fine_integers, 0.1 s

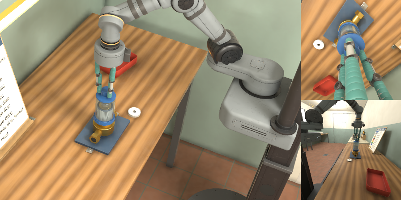R 554 240 216, 0 0 -100, 14 99 0, 34. Camera 17 1475 1394, 21 -71 -67, -92 -38 12
55351,24030,21615,-2244,-31306,35,3418

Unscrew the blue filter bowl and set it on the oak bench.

55262,24071,25215,-3336,-31208,34,2689
